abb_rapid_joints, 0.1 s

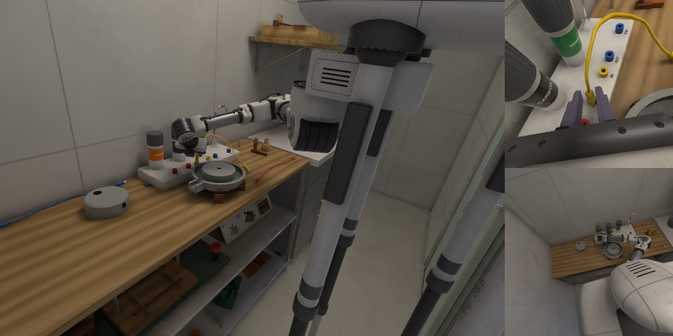R joints 55 87 -105 115 40 -104 123, 755 -124 894, 37 -65 -67, -88 -48 -2, 22. Torso joints 670. Base. Camera 29 607 1325, 47 -77 -43, -82 -56 10
MoveAbsJ [54.6,87.0,-104.5,115.0,40.4,-104.5,122.5], vmax, fine, tool0;
g_MoveTo 22.0;
Set_torso [669.8];
Set_base [0.0,0.0,0.0];

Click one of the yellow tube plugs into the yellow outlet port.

MoveAbsJ [53.7,88.7,-105.2,115.4,40.6,-105.4,123.4], vmax, fine, tool0;
Set_torso [673.4];
